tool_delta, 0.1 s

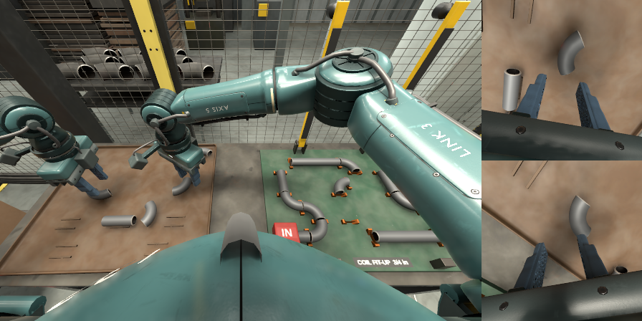R -140 397 286, 1 100 0, -83 1 55, 41. L -378 397 264, 1 100 -1, -7 1 100, 41. Base. Head 0 49. Camera 472, 0 75 66, 100 0 0

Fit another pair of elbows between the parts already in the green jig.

R513526503499500509500 L529503503499501516500 B500500500
